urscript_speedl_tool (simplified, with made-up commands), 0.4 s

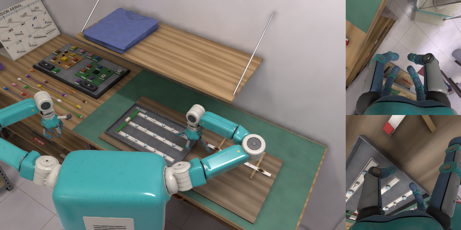R 129 1219 997, -1 100 0, -54 0 -84, 43, tips 0 -28 123, 96 0 109, 0 28 123, -95 0 110. L -539 1169 1008, 0 100 -1, 80 0 -61, 29, tips 0 21 123, 21 0 123, 0 -21 123, -21 0 123. Base. Camera 2116, 2 71 70, 100 -3 0

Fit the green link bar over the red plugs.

right: speedl(in_tool([0.018, -0.001, 0.000, 0.00, 0.00, 0.00]), a=5)
right: rq_move(167)
right: set_thumb([0.000, 0.000, 0.000])
right: set_index([0.000, 0.000, 0.000])
right: set_middle([0.000, 0.000, 0.000])
right: set_ring([0.000, 0.000, 0.000])
left: speedl(in_tool([0.000, 0.000, 0.000, 0.00, 0.00, 0.00]), a=5)
left: rq_move(196)
left: set_thumb([0.000, 0.000, 0.000])
left: set_index([0.000, 0.000, 0.000])
left: set_middle([0.000, 0.000, 0.000])
left: set_ring([0.000, 0.000, 0.000])
set_base([0.000, 0.000, 0.000])
